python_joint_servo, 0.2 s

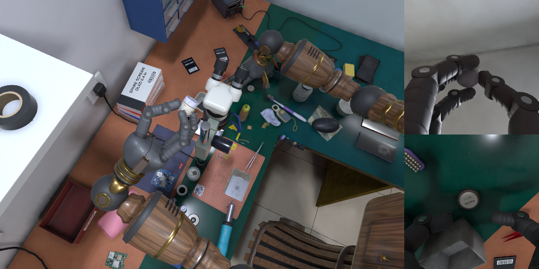R joints 16 38 78 38 -95 -47, 525 -511 42, 4 3 -100, 76 65 4, 43, tips 0 -31 129, 23 102 129, 0 30 131, -23 101 130. L joints 49 -14 55 114 -95 166, 607 -90 488, -34 -79 52, 88 -7 48, 21, tips 0 16 145, 23 -1 142, 0 -23 148, -23 0 142. Torso joints 761. Camera 490 107 954, 12 -34 -93, -91 -42 4
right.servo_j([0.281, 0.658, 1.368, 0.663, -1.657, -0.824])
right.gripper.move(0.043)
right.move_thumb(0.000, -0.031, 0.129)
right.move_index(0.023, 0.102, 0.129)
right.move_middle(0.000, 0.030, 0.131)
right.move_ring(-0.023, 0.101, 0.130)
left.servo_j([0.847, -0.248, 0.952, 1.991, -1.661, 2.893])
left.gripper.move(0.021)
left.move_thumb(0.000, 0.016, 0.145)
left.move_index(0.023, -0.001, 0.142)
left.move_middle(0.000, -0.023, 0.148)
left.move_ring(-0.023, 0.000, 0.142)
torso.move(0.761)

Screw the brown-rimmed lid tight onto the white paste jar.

right.servo_j([0.277, 0.639, 1.335, 0.645, -1.626, -0.841])
right.move_ring(-0.023, 0.102, 0.130)
left.servo_j([0.847, -0.248, 0.951, 1.991, -1.661, 2.892])
left.gripper.move(0.006)
left.move_thumb(0.000, -0.002, 0.138)
left.move_middle(0.000, 0.006, 0.136)
